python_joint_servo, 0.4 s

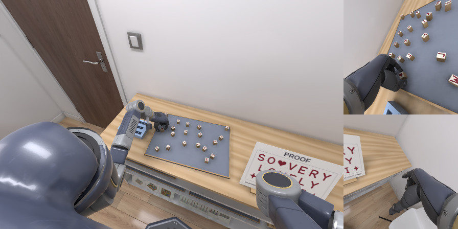R joints -13 59 71 127 -42 -99 -45, 334 -444 257, 0 0 -100, 68 -73 0, 72, tips 15 -12 123, 15 106 124, 6 44 75, -10 40 66, -22 39 60. L joints 58 28 -36 74 48 -77 -60, 496 359 32, 0 0 -100, -82 57 0, 15, tips 15 -26 125, 15 -68 126, 7 -44 75, -10 -40 66, -21 -39 59. Torso joints 640. Base. Head 32 47. Camera 101 43 701, 58 36 -73, 53 -85 0
right.servo_j([-0.231, 1.022, 1.239, 2.223, -0.740, -1.723, -0.794])
right.gripper.move(0.072)
right.move_thumb(0.015, -0.012, 0.123)
right.move_index(0.015, 0.106, 0.124)
right.move_middle(0.006, 0.044, 0.075)
right.move_ring(-0.010, 0.040, 0.066)
right.move_little(-0.022, 0.039, 0.060)
left.servo_j([1.019, 0.480, -0.633, 1.290, 0.832, -1.339, -1.052])
left.gripper.move(0.015)
left.move_thumb(0.015, -0.026, 0.125)
left.move_index(0.015, -0.068, 0.126)
left.move_middle(0.007, -0.044, 0.075)
left.move_ring(-0.010, -0.040, 0.066)
left.move_little(-0.021, -0.039, 0.059)
torso.move(0.640)
base.move(0.000, 0.000, 0.000)
head.move(0.560, 0.821)

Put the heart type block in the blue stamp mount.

right.move_index(0.016, 0.106, 0.124)
right.move_ring(-0.010, 0.041, 0.067)
right.move_little(-0.021, 0.040, 0.061)
left.servo_j([1.019, 0.480, -0.633, 1.291, 0.830, -1.341, -1.048])
left.gripper.move(0.006)
left.move_thumb(0.015, -0.032, 0.125)
left.move_index(0.015, -0.061, 0.126)
left.move_little(-0.022, -0.039, 0.059)
